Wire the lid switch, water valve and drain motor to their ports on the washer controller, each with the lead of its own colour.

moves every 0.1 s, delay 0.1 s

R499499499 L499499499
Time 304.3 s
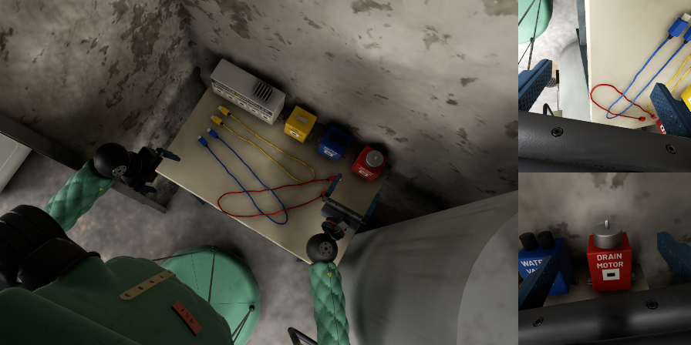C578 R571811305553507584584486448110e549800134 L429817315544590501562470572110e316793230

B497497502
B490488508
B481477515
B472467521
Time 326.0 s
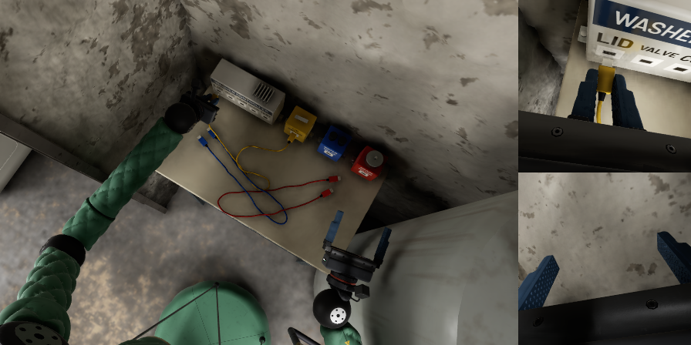C578 R559751274535479591593517468110e574796108 L463834382534576556585500448017e362807256

L504498506
L504499506
L505499508
L505499509
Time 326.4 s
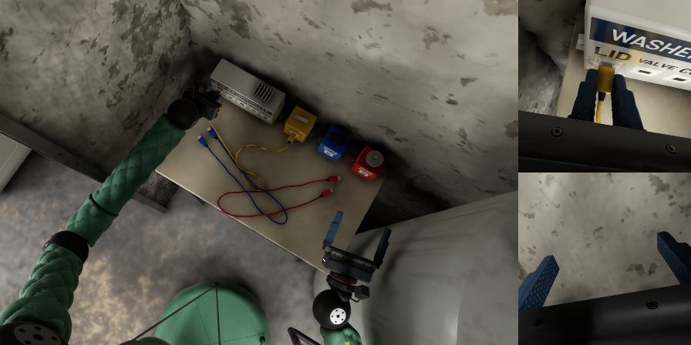C578 R558751274535479591593517468110e574796108 L464833384534576555585500448017e364806259

L506499510
L505499509
hold
hold
L501499502
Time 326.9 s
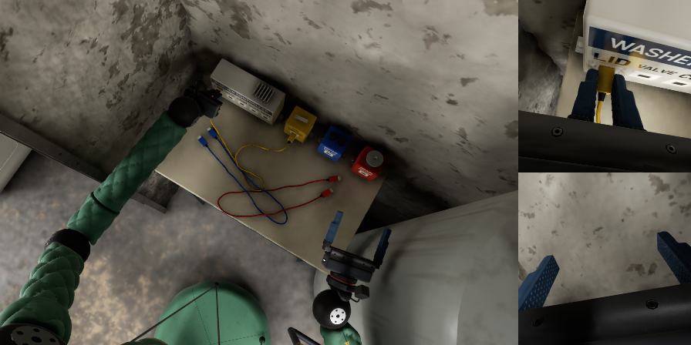C578 R558751274535479591593517468110e574796108 L465833385534577555585500448017e365806260

L499499498
L499499497
hold
hold
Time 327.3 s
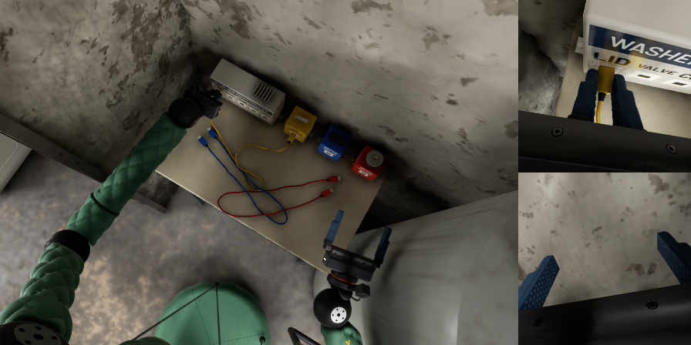C578 R559752275535479591593517468110e574796108 L465834385534576556585500448017e364807258

L500499498500501499515
hold
hold
L499498498
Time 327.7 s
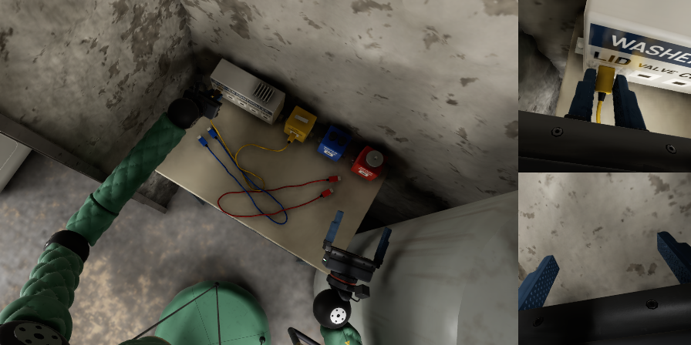C578 R559751274535479591593517468110e574796108 L465834385535575556585499447032e364806258

hold
hold
hold
L497491494500498500500
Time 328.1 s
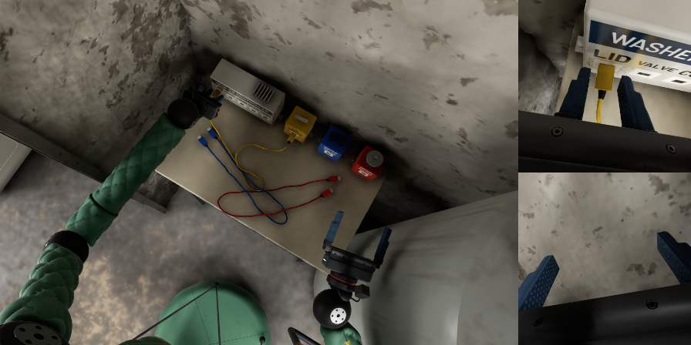C578 R559751274535479591593517468110e574796108 L464834384535575556585499447032e363806258

L496483487500495500500
L496479478500487500500
L496479471500478501500
L500483466500473501500
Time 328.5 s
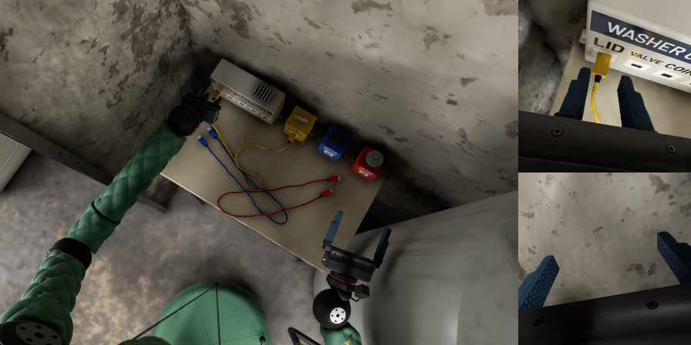C578 R558751274535479591593517468110e574796108 L462826376524576561593499464032e368811249

L504490464501471500500
L506497464501471500500
L507502463500471501500
L507507467500472501500
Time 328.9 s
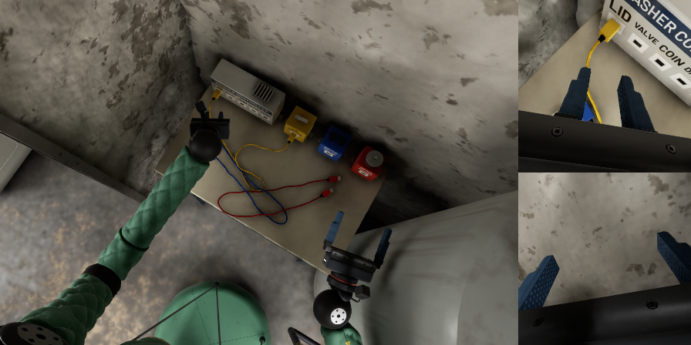C578 R559751274535479591593517468110e574796108 L465824360496575566600500507032e389819231

L506511471500472500500e549506474
L504515475500472500500e548503480
L501515482500473501500e544500487
L499513489500477501500
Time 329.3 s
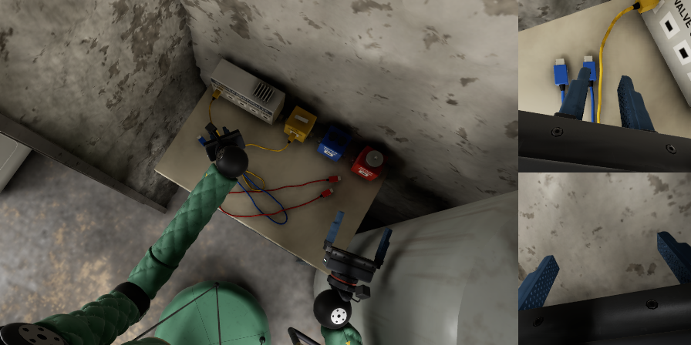C578 R559751274535479591593517468110e574796108 L467830349469575558588500547032e409821221

L497510496500484500500
L497506499500491500500
hold
hold
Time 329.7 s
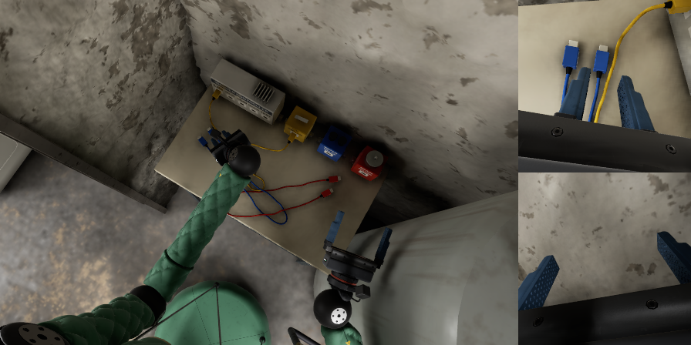C578 R559751274535479591593517468110e574796108 L466833348460575552580500560032e416820220

hold
L490501502500500500496
L482504505500499499500
L478507508
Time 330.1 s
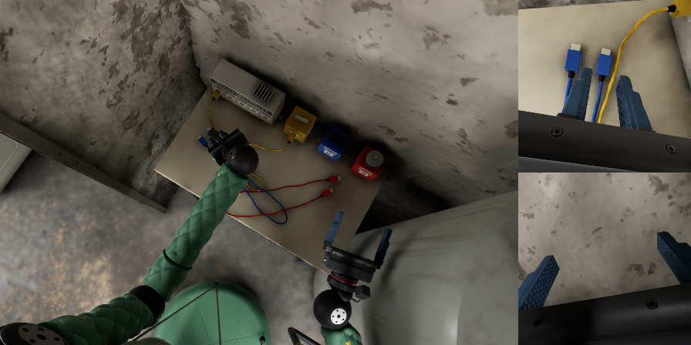C578 R559751274535479591593517468110e574796108 L463834350460575552579500561028e414821220

L479508511500499500500
L483508512
L488507512
L496505509
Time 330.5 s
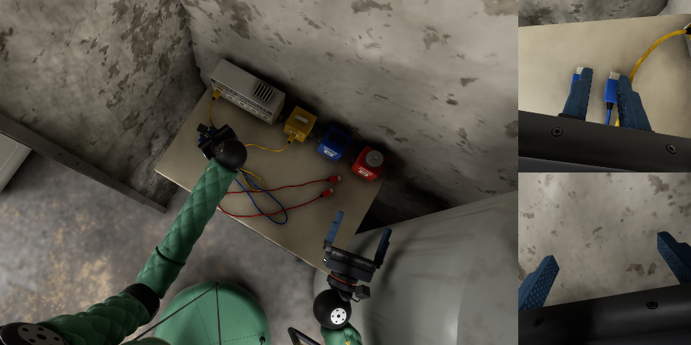C578 R559751274535479591593517468110e574796108 L456838355460575552579500562028e411821222

L502502507e503498512
L505500505
L506501502
L506503497500500499500
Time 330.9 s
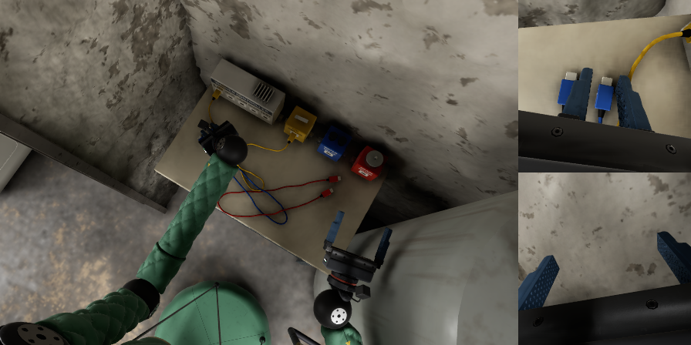C578 R559751274535479591593517468110e574796108 L458840357459575552579500562028e412820225

L505505494
L503506494
L502506495
L501504497
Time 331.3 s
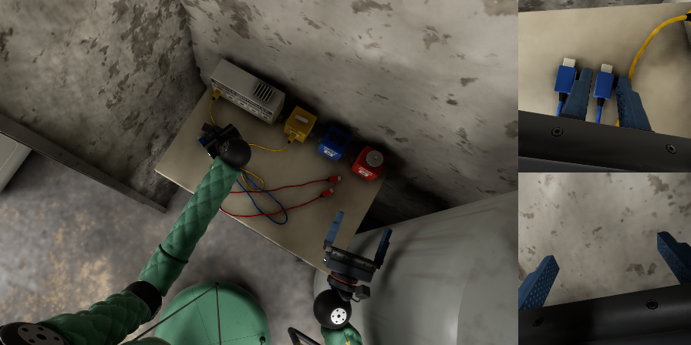C578 R559751274535479591593517468110e574796108 L460843355460576552579500562028e413820223

hold
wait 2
L499499499500500500472
hold
hold
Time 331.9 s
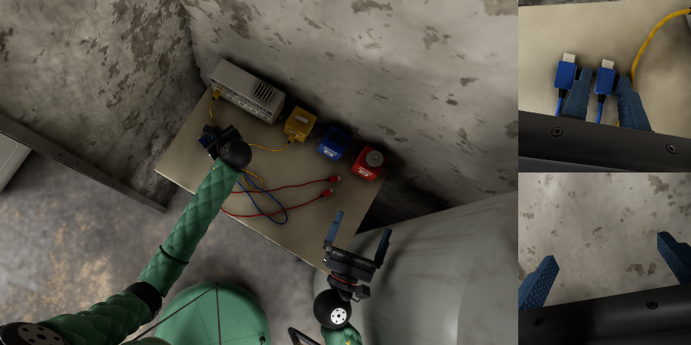C578 R559751274535479591593517468110e574796108 L460843355460576552579500562028e413820222

hold
hold
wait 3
L499491501500502500500
L500483502500506500500
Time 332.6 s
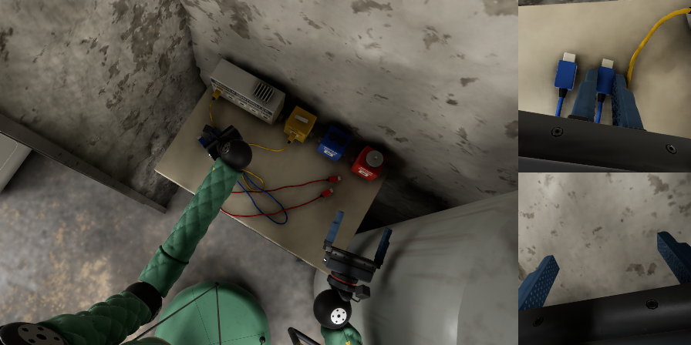C578 R559751274535479591593517468110e574796108 L460842355460575552579500561017e412820222

L501477506500515500500
L502476509500523500500e468500513
L504479512500527499500e462499518
L505483515500529499500e461497521
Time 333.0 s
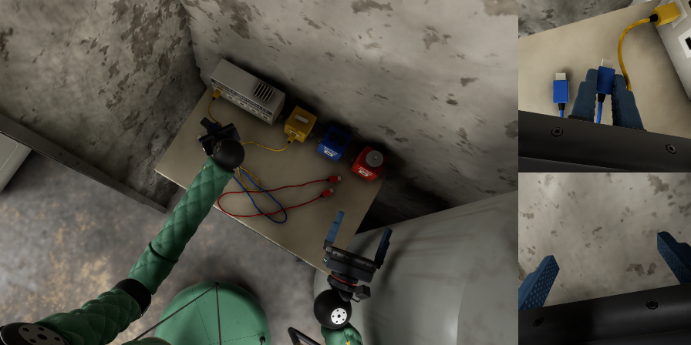C578 R559751274535479591593517468110e574796108 L462833358478576562594500534017e400820227

L506488517500528500500e462494524
L507491518500529500500e460492528
L507495517500529499500e460490529
L507499516500529499500e459487531
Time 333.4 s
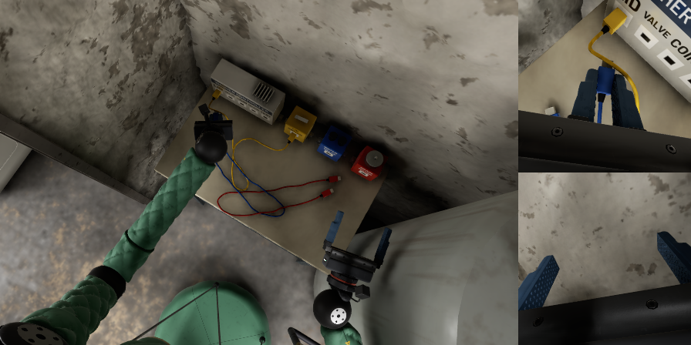C578 R559751274535479591593517468110e574796108 L466829366505576565600500491017e382817237

L507504515500529499500
L507507513500528499500
L505508509500522500500
L503507506500515500500
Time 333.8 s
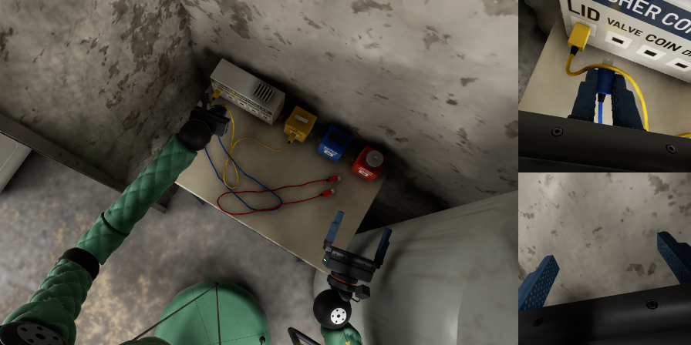C578 R559751274535479591593517468110e574796108 L469832371530576558589500454017e367811249

L502505503500508499500
hold
hold
hold
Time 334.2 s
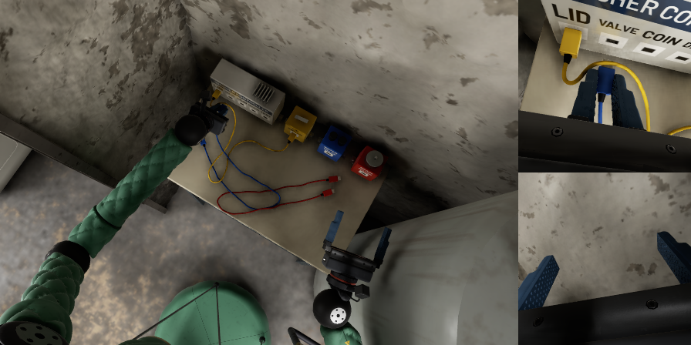C578 R559751274535479591593517468110e574796108 L469834372534575556586499448017e364809251

hold
L503499505499501501500
L506499510
L506499510
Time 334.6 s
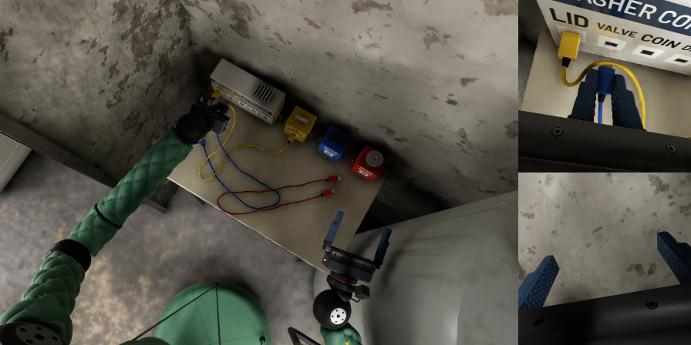C578 R559751274535479591593517468110e574796108 L471834374534576555585500448017e365809254

L506498508
L505498507
L504499507
L504498507
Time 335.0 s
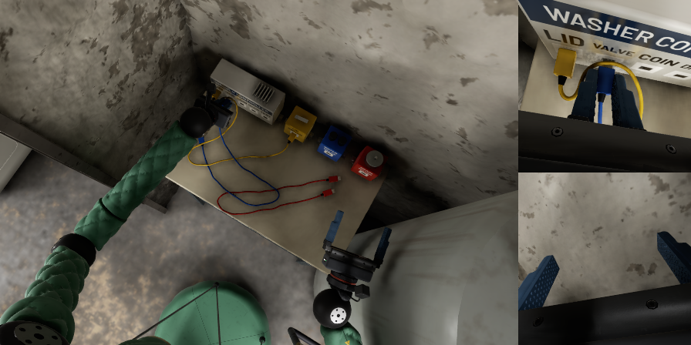C578 R559751274535479591593517468110e574796108 L473834378534576555585500448017e368808257

L504499508
L505499509
L505499510501500500500
L505499510
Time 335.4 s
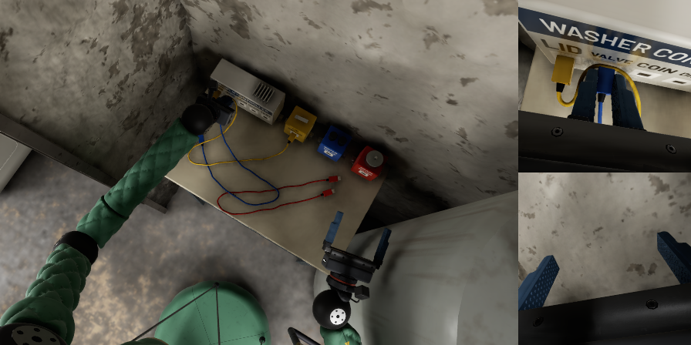C578 R558751274535479591593517468110e574796108 L474833379533578554585500448017e370808259

hold
hold
L501499504
L498499499
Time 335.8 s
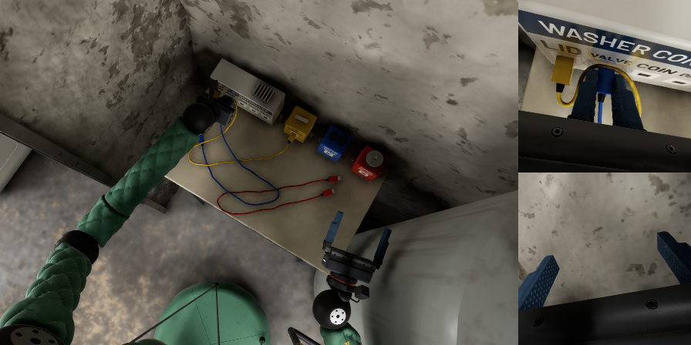C578 R559751274535479591593517468110e574796108 L474833379533578554585500448017e370808259

L498499498
hold
hold
hold
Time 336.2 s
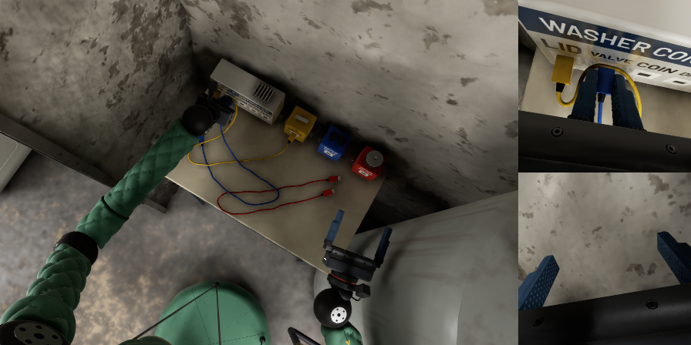C578 R559751274535479591593517468110e574796108 L474834379533577555585500448017e369808257

hold
hold
L499499499500500500515
hold
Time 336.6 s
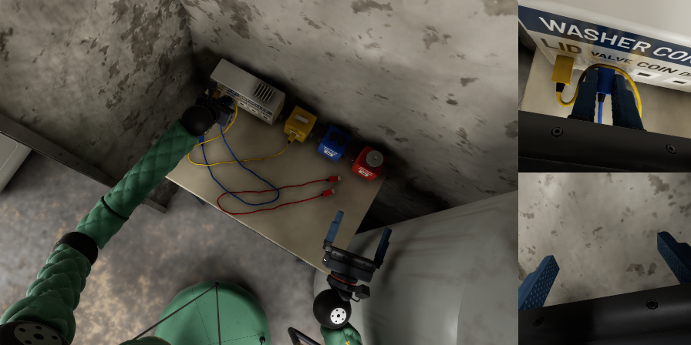C578 R559751274535479591593517468110e574796108 L474834379534576555585500448017e369808257

hold
hold
hold
hold
L496495497
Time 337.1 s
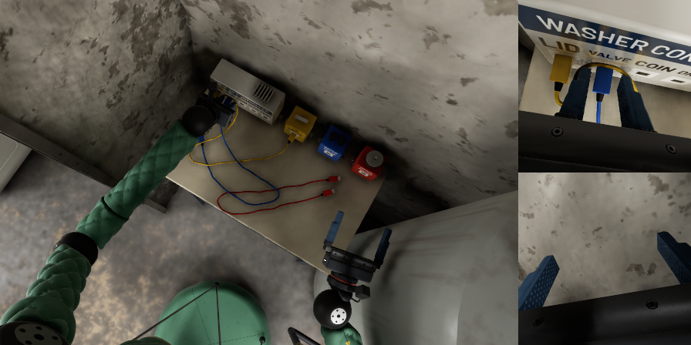C578 R559751274535479591593517468110e574796108 L474834378534576555585500447031e369808257

L494490492
L493485487500500500500
L495482482
L498483479
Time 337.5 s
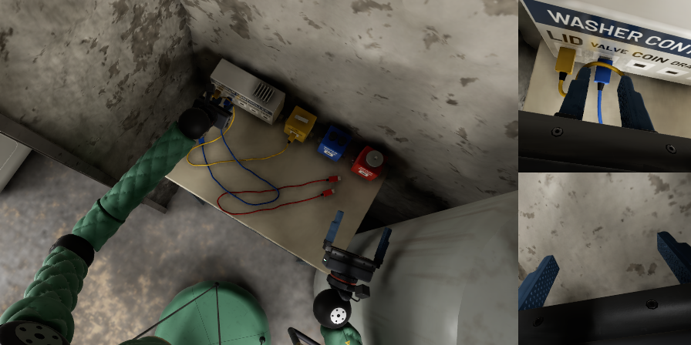C578 R558751274535479591593517468110e574796108 L472828373534576555585500447032e366808255

L501486478
L504489481501500499500
L504494486
L502498492
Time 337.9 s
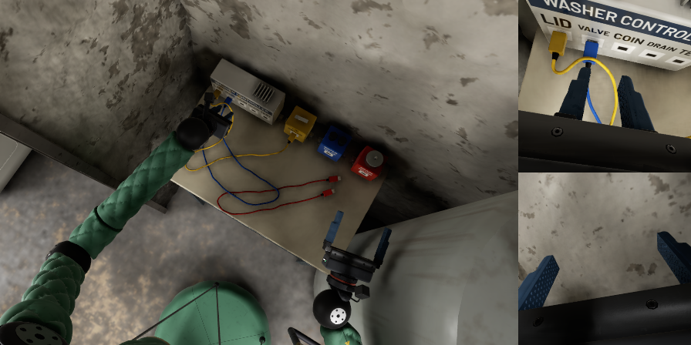C578 R559751274535479591593517468110e574796108 L473824365534576556585500447032e364810250

hold
hold
hold
L500499506500500500497
L501500513
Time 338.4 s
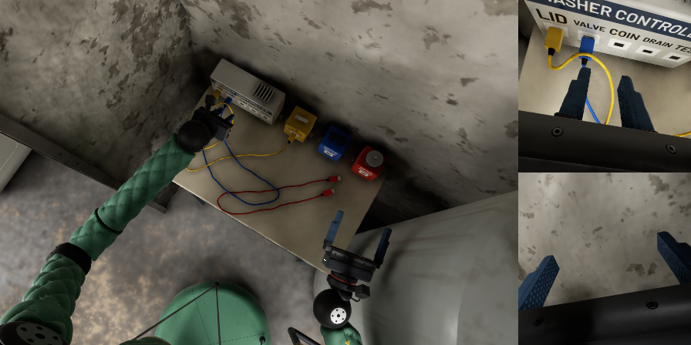C578 R559751274535479591593517468110e574796108 L473824365534576555585500447032e365810251

L500502520
L497504525
L498504523
L500505518
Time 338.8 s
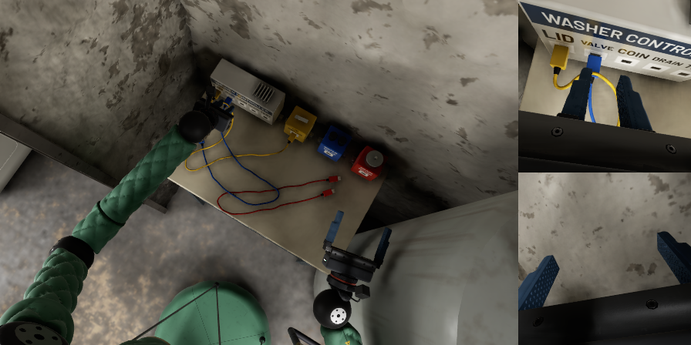C578 R559751274535479591593517468110e574796108 L473826375534576555585500447029e367808257

L501506511
L500507505
L500508500
L499509499
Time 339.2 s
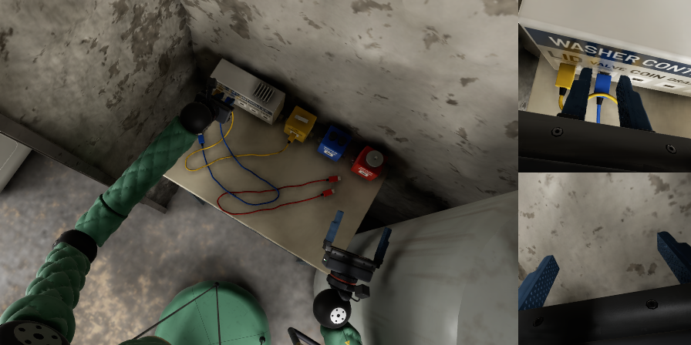C578 R559751274535479591593517468110e574796108 L474829379534576555585500447029e369808258

L499508498
L499507498
L499504498
L498502499
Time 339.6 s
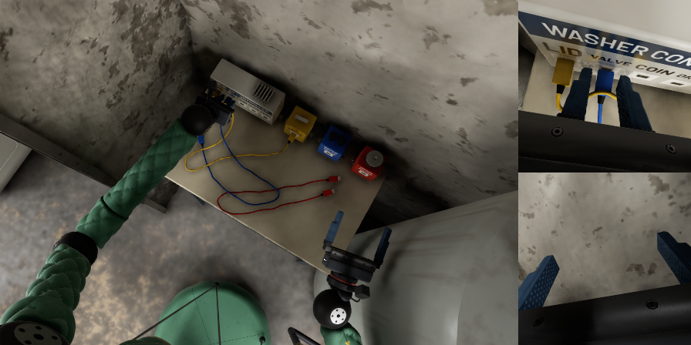C578 R559751274535479591593517468110e574796108 L474833379534576555585500447029e369808257

hold
L499499499
hold
hold
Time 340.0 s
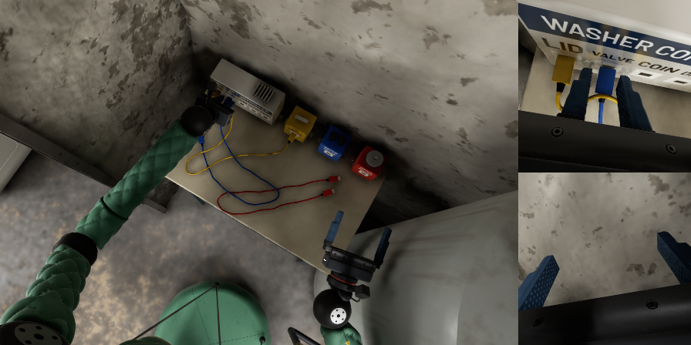C578 R559751274535479591593517468110e574796108 L474834379534576555585500447029e369808257

L499498499500500500471
hold
hold
hold
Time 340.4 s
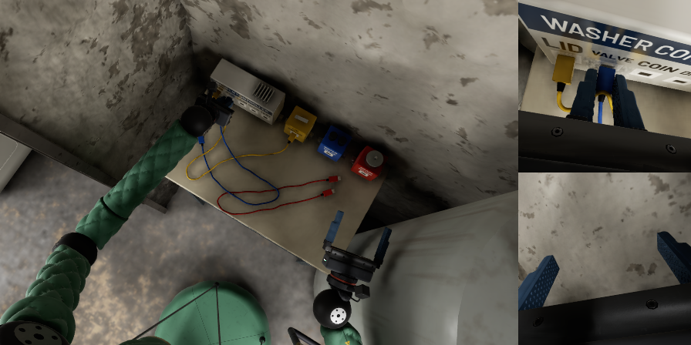C578 R559751274535479591593517468110e574796108 L474834379534576555585500447017e369808257

hold
hold
L500498500498499501500
L500498501497499502500
L502498503498500502500
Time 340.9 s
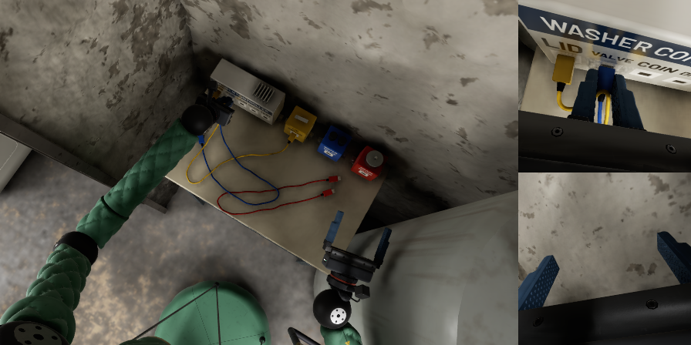C578 R559751274535479591593517468110e574796108 L474833379533578553585500448017e370808258

L503499506
L504499508
L504499508
hold
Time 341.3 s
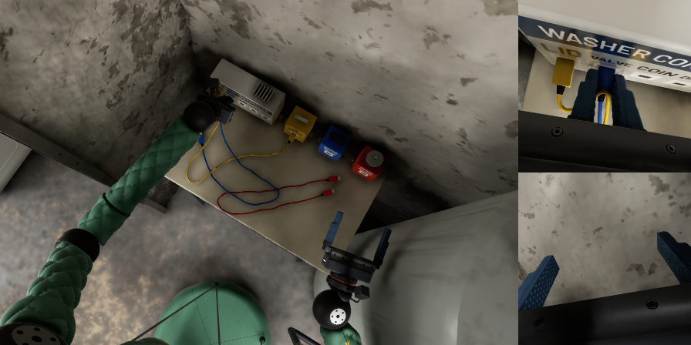C578 R558751274535479591593517468110e574796108 L474833379531579552585500448017e371808260

hold
L500499503
L498499499
L498499498
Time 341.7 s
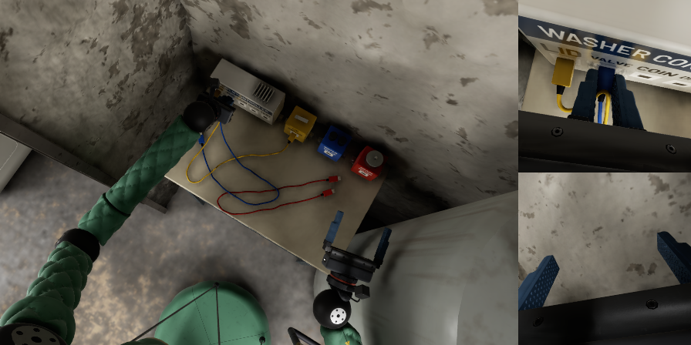C578 R559752275535479591593517468110e574796108 L474833379532579553585500448017e370808260

hold
hold
L499499498500500500515
hold
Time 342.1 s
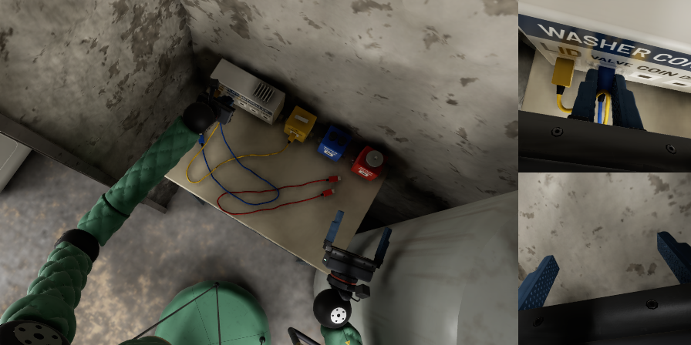C578 R559751274535479591593517468110e574796108 L474833379532578553585500448017e370808259

hold
L499498499
hold
hold
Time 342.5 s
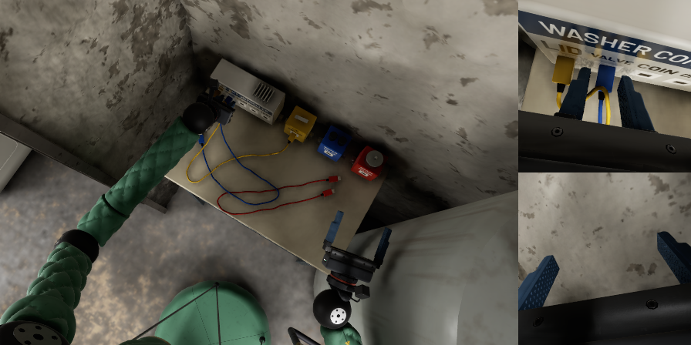C578 R559751274535479591593517468110e574796108 L474834379532579553585500448032e370808259

hold
L497492494500499499500
L493484487500498499500
L486479476500491500500
L481478466500484500500
L480483459500482500500
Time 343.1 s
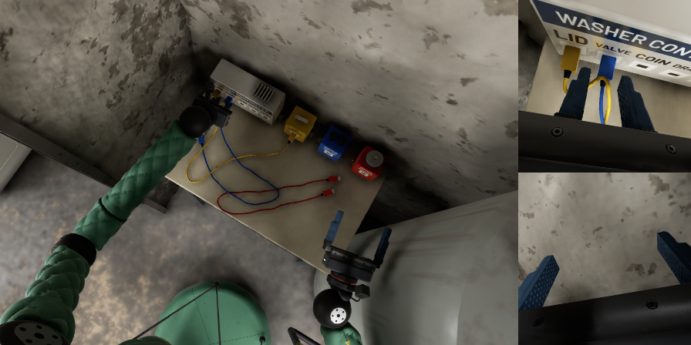C578 R558751274535479591593517468110e574796108 L470827372527578556590500456032e368811250

L479490456500481500500
L479499456500480500500
L478507456500479500500
L479514461500478501500e516511454
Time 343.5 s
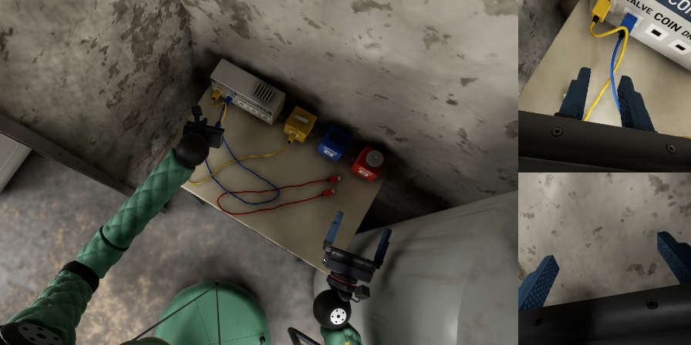C578 R559751274535479591593517468110e574796108 L460824353511578561599499484032e371817229

L481519467500476501500e521510458
L486519479500479500500
L491516491500484500500
L495510498500491500500
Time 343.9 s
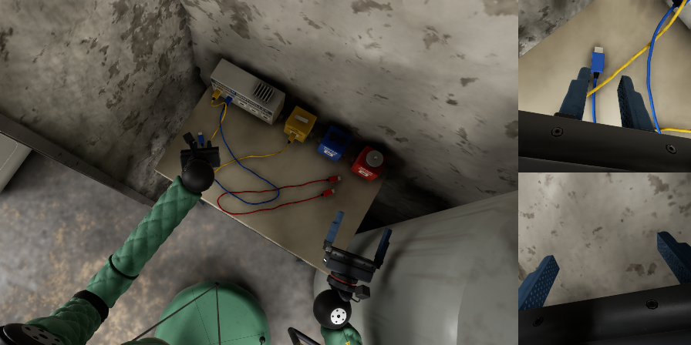C578 R559751274535479591593517468110e574796108 L453832341491578561599499515032e379820215

hold
L498499500
hold
L498499500500500500495
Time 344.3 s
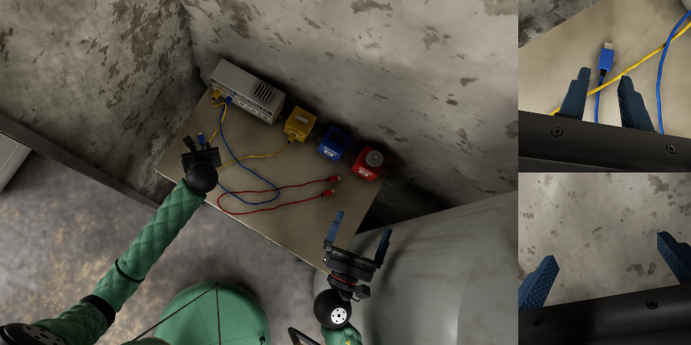C578 R559751274535479591593517468110e574796108 L453834341488578561598499520032e380820214

L497502508
L496506518
L495511522500501501500
L495513522
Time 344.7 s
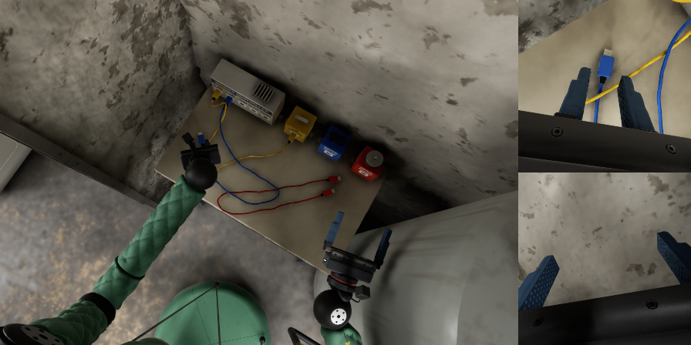C578 R559751274535479591593517468110e574796108 L452836346488578561598500520028e380820218

L496511516
L496510508
L498508501
L499506497
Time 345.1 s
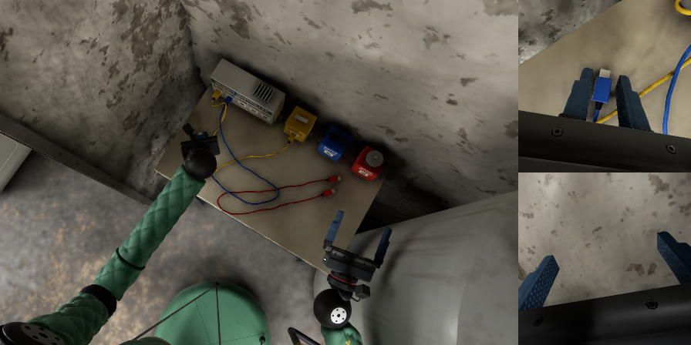C578 R559751274535479591593517468110e574796108 L450841352487578561598501519027e381820221

L500504493
L501502492
L500500495
Le498499503
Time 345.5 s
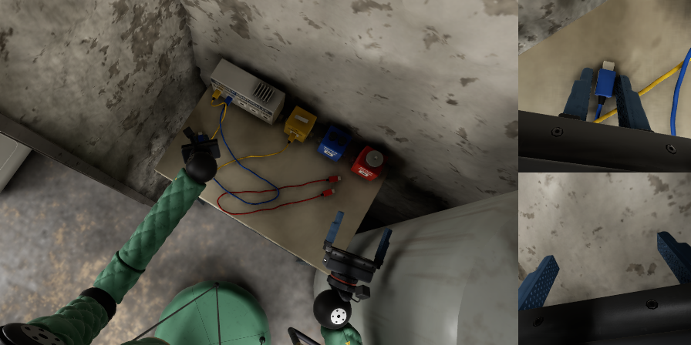C578 R559751274535479591593517468110e574796108 L451843350488578561598501519027e381820218

L499499500500500499473
hold
hold
hold
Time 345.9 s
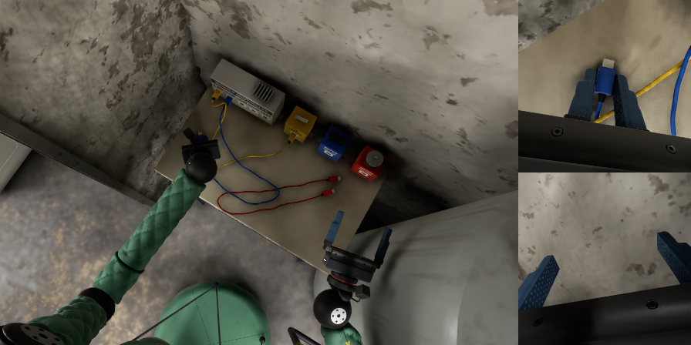C578 R559751274535479591593517468110e574796108 L451843350488578561598500519017e380820219

hold
hold
L498492503
L497484507501501501500
L496474512506502501500
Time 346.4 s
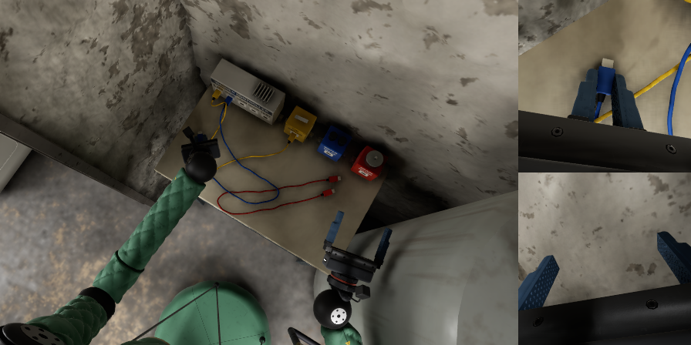C578 R559751274535479591593517468110e574796108 L451840351488578561598500519017e380820221

L497466514512504502500
L498462513515505502500e484496509
L498461510515505502500e482496509
L498467506512505502500
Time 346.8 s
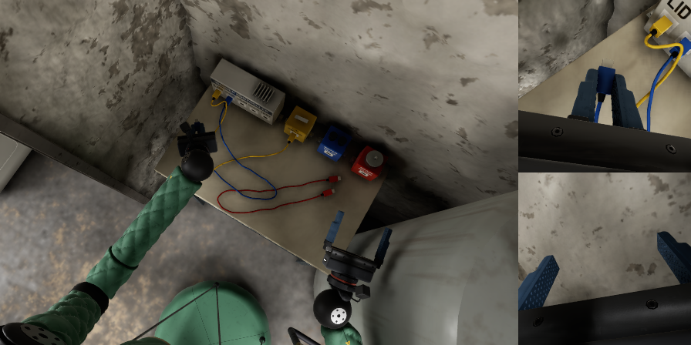C578 R559751274535479591593517468110e574796108 L450825357491564576599500512017e373818224

L498474504509504501500
L499486501
L500495500
hold
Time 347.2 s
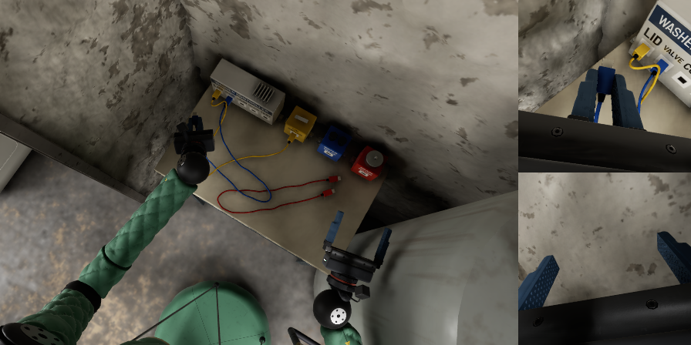C578 R559751274535479591593517468110e574796108 L450818358493558581600500509017e371818224

hold
hold
hold
L508498494
L520498488500501500500
